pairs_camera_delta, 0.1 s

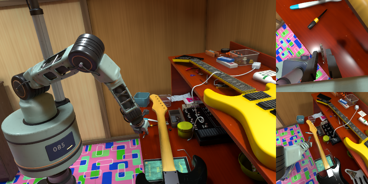R 40 232 1178, 30 60 74, 89 11 -44, 20. Camera 704, -10 -91 -41

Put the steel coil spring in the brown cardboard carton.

position x=+4 y=+13 z=+8 rotation rx=+0.0 ry=+0.1 rz=+0.0
